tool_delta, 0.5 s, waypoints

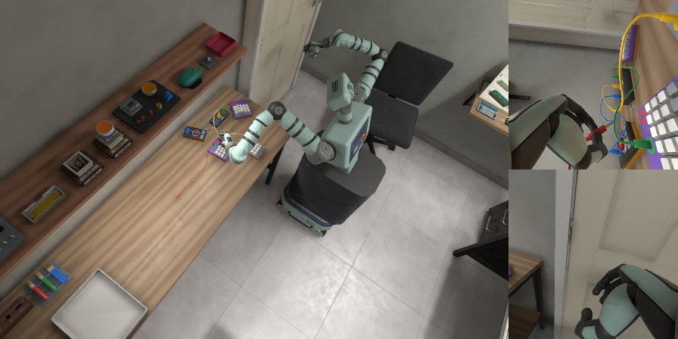R 469 1290 1451, -38 85 -36, -69 0 72, 14, tips 14 21 91, 14 58 92, 5 36 63. L -24 1415 902, -63 71 31, -2 38 -93, 0, tips 15 -29 90, 16 -45 92, 6 -38 52. Base. Camera 1533, 10 88 46, 99 -12 0

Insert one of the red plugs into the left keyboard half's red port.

R500500500500500500501t500500500i500500500m500500500 L516475523507485540501t501492496i501507496m500500500
